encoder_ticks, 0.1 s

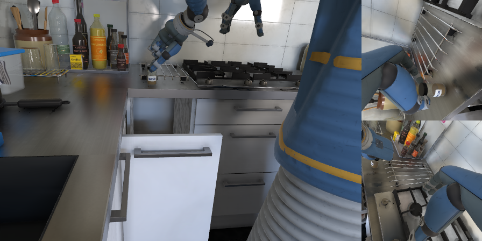R joints 169 66 21 135 80 58 -117, 528 -378 632, 0 0 -100, 100 0 0, 154, tips 26 -17 196, 37 167 198, 7 168 200, -22 168 194. L joints 115 -5 45 90 -127 -48 64, 787 -61 460, 44 44 -79, -71 70 -1, 24, tips 27 -40 197, 27 -110 200, 11 -70 103, -18 -66 92. Torso joints 350. Camera 36 777 652, 53 -76 -37, -81 -59 6
3969,2795,2285,3588,2953,2704,714,154,26,-17,196,37,167,198,7,168,200,-22,168,194,3354,1996,2555,3067,602,1498,2775,24,27,-40,197,27,-110,200,11,-70,103,-18,-66,92,350

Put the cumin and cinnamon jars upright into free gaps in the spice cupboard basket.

3969,2795,2284,3589,2952,2705,715,154,26,-17,196,37,167,199,7,168,200,-22,168,194,3381,2013,2566,3105,617,1475,2781,9,27,-51,195,29,-99,198,11,-72,101,-18,-67,91,350
